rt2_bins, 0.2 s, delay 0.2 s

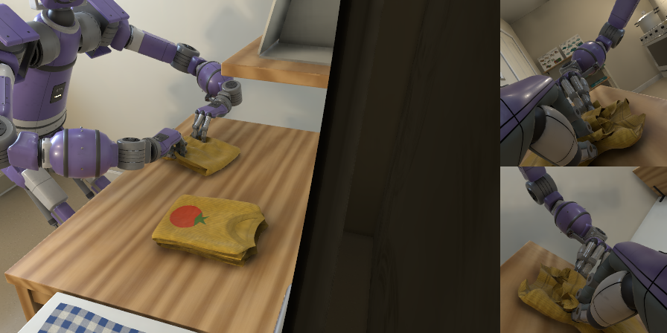R 488 -32 29, -1 59 -80, 8 80 59, 0, tips 15 40 125, 22 51 126, 8 52 126, -13 48 122. L 494 89 29, -8 -59 -80, 2 80 -60, 0, tips 16 -36 124, 22 -51 126, 9 -52 126, -12 -48 122. Base. Camera 1091 -941 592, -32 81 -49, 92 39 3

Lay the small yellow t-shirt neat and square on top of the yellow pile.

0 128 127 135 128 138 128 255 128 128 128 128 128 128 128 128 128 128 128 128 127 128 134 129 138 128 254 128 128 128 128 128 128 128 128 128 128 128 128 128 128 128
